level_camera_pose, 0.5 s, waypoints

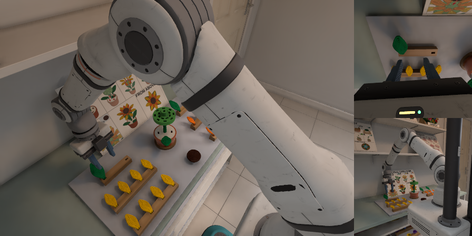R -233 538 335, 16 98 -9, 54 0 84, 49. Base. Camera 644, 1 71 70, 100 -2 0
R442635334516598491554500584049 B500500500

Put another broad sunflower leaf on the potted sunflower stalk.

R432639331515598489561500579049
